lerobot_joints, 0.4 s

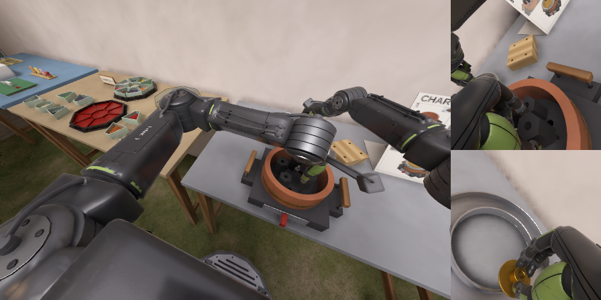R joints 92 16 -100 49 89 -45 14, 709 -89 92, 3 3 -100, 92 38 4, 13, tips 15 33 124, 24 63 125, 6 59 124, -10 43 56, -22 41 51. L joints 88 11 -82 113 54 -83 71, 406 -103 144, 2 -4 -100, -86 51 -3, 18, tips 15 -23 125, 15 -68 126, 6 -44 66, -10 -42 59, -21 -41 53. Torso joints 397. Base. Head 23 48. Camera 98 30 514, 61 26 -75, 39 -92 0
{"right_j1.pos": 91.7, "right_j2.pos": 16.0, "right_j3.pos": -99.5, "right_j4.pos": 48.9, "right_j5.pos": 88.7, "right_j6.pos": -45.3, "right_j7.pos": 14.2, "right_grip.pos": 13, "right_thumb_x.pos": 14.8, "right_thumb_y.pos": 32.8, "right_thumb_z.pos": 123.8, "right_index_x.pos": 23.8, "right_index_y.pos": 62.6, "right_index_z.pos": 124.9, "right_middle_x.pos": 6.0, "right_middle_y.pos": 58.8, "right_middle_z.pos": 124.2, "right_ring_x.pos": -10.0, "right_ring_y.pos": 43.4, "right_ring_z.pos": 55.7, "right_little_x.pos": -21.8, "right_little_y.pos": 41.5, "right_little_z.pos": 50.9, "left_j1.pos": 87.8, "left_j2.pos": 10.8, "left_j3.pos": -82.0, "left_j4.pos": 112.6, "left_j5.pos": 54.4, "left_j6.pos": -83.5, "left_j7.pos": 71.2, "left_grip.pos": 19, "left_thumb_x.pos": 14.9, "left_thumb_y.pos": -23.0, "left_thumb_z.pos": 124.6, "left_index_x.pos": 15.3, "left_index_y.pos": -67.9, "left_index_z.pos": 125.9, "left_middle_x.pos": 6.2, "left_middle_y.pos": -44.4, "left_middle_z.pos": 65.9, "left_ring_x.pos": -10.2, "left_ring_y.pos": -41.8, "left_ring_z.pos": 58.7, "left_little_x.pos": -21.4, "left_little_y.pos": -40.6, "left_little_z.pos": 53.3, "t1.pos": 397.5, "forward.pos": 0.0, "left.pos": 0.0, "turn_left.pos": 0.0, "pan.pos": 22.7, "tilt.pos": 48.1}

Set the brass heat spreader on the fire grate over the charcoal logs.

{"right_j1.pos": 91.7, "right_j2.pos": 16.0, "right_j3.pos": -99.5, "right_j4.pos": 49.0, "right_j5.pos": 88.7, "right_j6.pos": -45.4, "right_j7.pos": 14.3, "right_grip.pos": 0, "right_thumb_x.pos": 15.9, "right_thumb_y.pos": 45.2, "right_thumb_z.pos": 119.8, "right_index_x.pos": 22.2, "right_index_y.pos": 53.8, "right_index_z.pos": 122.1, "right_middle_x.pos": 5.9, "right_middle_y.pos": 53.5, "right_middle_z.pos": 121.5, "right_ring_x.pos": -10.1, "right_ring_y.pos": 43.7, "right_ring_z.pos": 55.5, "right_little_x.pos": -21.3, "right_little_y.pos": 41.3, "right_little_z.pos": 51.5, "left_j1.pos": 87.1, "left_j2.pos": 10.9, "left_j3.pos": -82.6, "left_j4.pos": 112.7, "left_j5.pos": 53.4, "left_j6.pos": -83.1, "left_j7.pos": 71.6, "left_grip.pos": 3, "left_thumb_x.pos": 14.8, "left_thumb_y.pos": -25.7, "left_thumb_z.pos": 123.6, "left_index_x.pos": 15.2, "left_index_y.pos": -65.0, "left_index_z.pos": 124.9, "left_middle_x.pos": 6.2, "left_middle_y.pos": -43.4, "left_middle_z.pos": 70.0, "left_ring_x.pos": -10.2, "left_ring_y.pos": -40.8, "left_ring_z.pos": 61.9, "left_little_x.pos": -21.0, "left_little_y.pos": -39.4, "left_little_z.pos": 56.6, "t1.pos": 397.5, "forward.pos": 0.0, "left.pos": 0.0, "turn_left.pos": 0.0, "pan.pos": 22.6, "tilt.pos": 48.1}
